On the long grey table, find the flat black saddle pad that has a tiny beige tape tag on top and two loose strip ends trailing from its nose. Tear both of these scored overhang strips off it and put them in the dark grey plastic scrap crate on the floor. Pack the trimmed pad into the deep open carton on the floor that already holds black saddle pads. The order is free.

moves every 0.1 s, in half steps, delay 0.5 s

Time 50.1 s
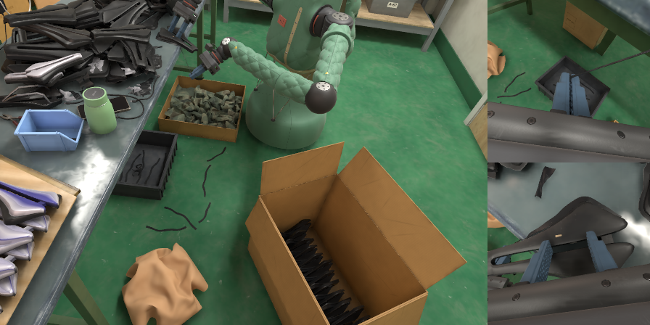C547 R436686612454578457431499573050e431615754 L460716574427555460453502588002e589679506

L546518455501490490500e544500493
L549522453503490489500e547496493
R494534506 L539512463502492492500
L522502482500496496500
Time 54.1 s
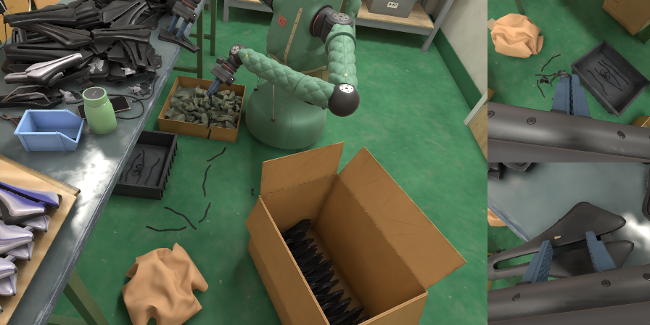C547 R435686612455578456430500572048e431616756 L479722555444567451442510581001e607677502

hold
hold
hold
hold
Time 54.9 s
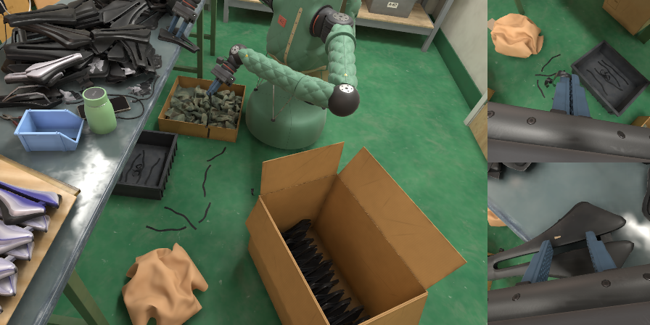C547 R435686612455578456430500572048e431616756 L479722555444567451442510581001e607677502

hold
hold
hold
hold
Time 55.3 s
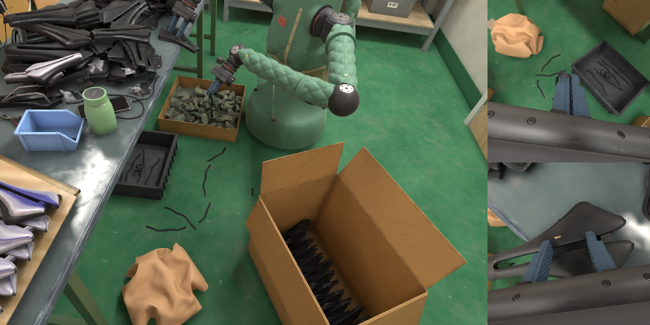C547 R435686612455578456430500572048e431616756 L479722555444567451442510581001e607677502

hold
hold
hold
hold
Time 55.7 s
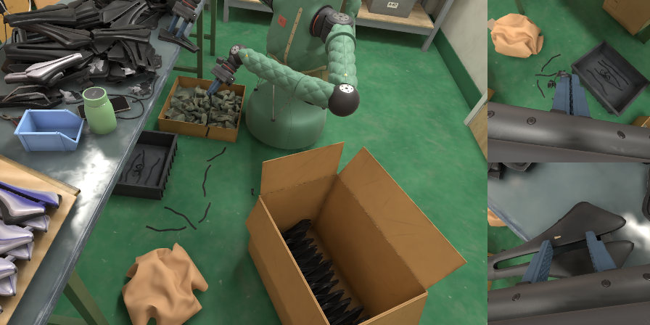C547 R435686612455578456430500572048e431616756 L479722555444567451442510581001e607677502

hold
hold
hold
hold
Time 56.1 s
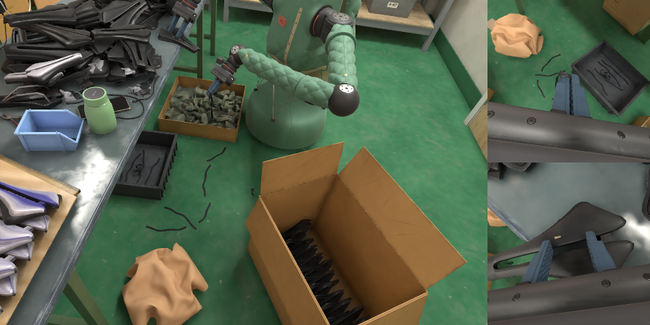C547 R435686612455578456430500572048e431616756 L479722555444567451442510581001e607677502

hold
hold
hold
hold
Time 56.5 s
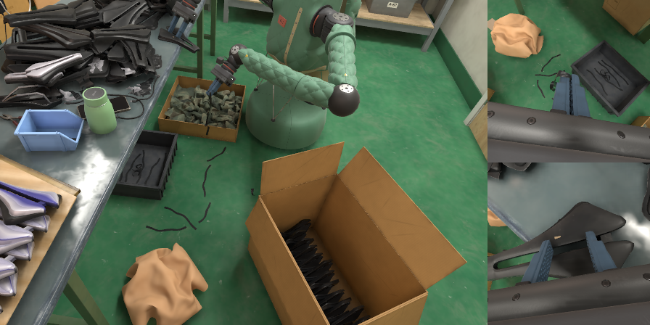C547 R435686612455578456430500572048e431616756 L479722555444567451442510581001e607677502

hold
hold
hold
hold
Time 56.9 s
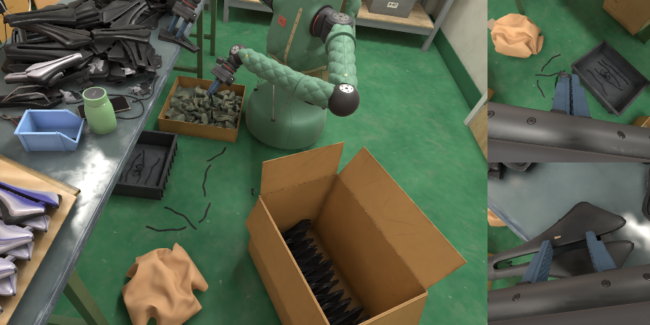C547 R435686612455578456430500572048e431616756 L479722555444567451442510581001e607677502

hold
hold
hold
hold
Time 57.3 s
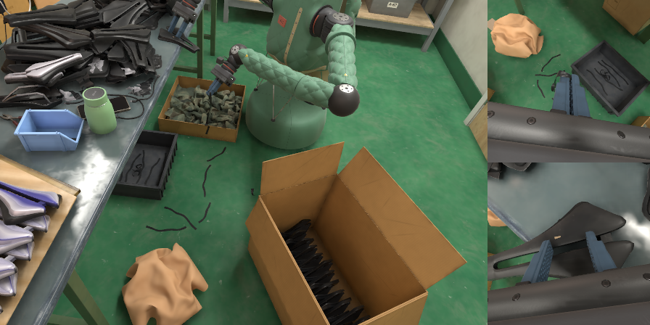C547 R435686612455578456430500572048e431616756 L479722555444567451442510581001e607677502

hold
hold
hold
hold
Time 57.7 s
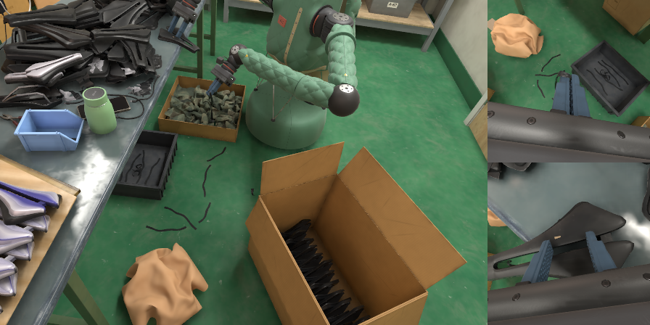C547 R435686612455578456430500572048e431616756 L479722555444567451442510581001e607677502

hold
hold
hold
hold
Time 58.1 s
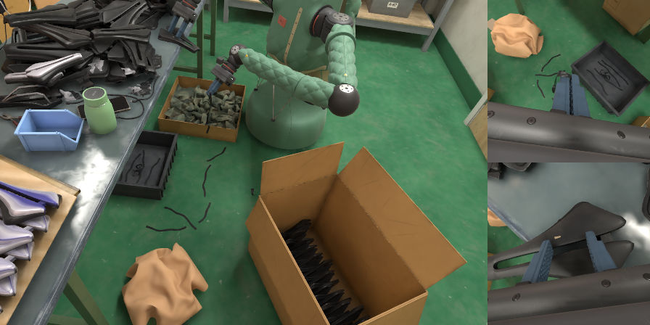C547 R435686612455578456430500572048e431616756 L479722555444567451442510581001e607677502

hold
hold
hold
hold
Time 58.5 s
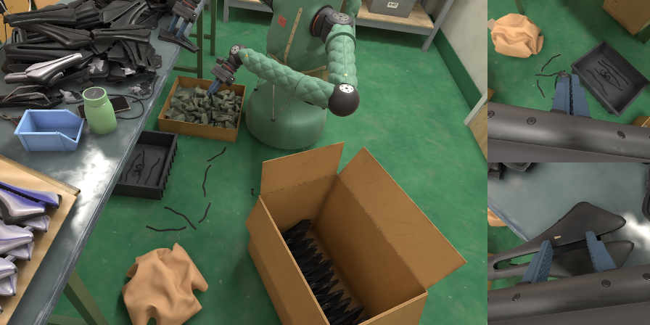C547 R435686612455578456430500572048e431616756 L479722555444567451442510581001e607677502

hold
hold
hold
hold
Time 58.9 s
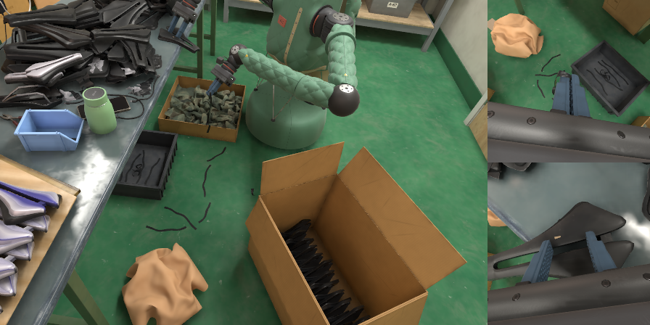C547 R435686612455578456430500572048e431616756 L479722555444567451442510581001e607677502

hold
hold
hold
hold
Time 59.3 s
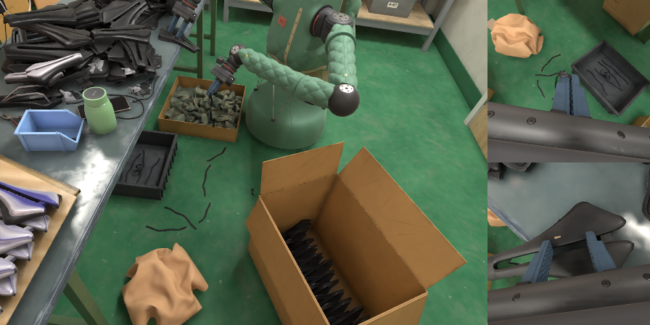C547 R435686612455578456430500572048e431616756 L479722555444567451442510581001e607677502

hold
hold
hold
hold
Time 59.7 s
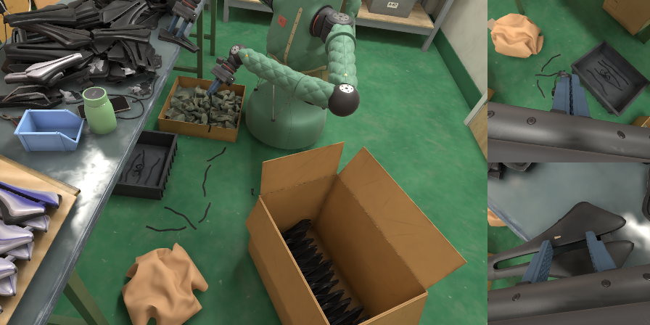C547 R435686612455578456430500572048e431616756 L479722555444567451442510581001e607677502

hold
hold
hold
hold
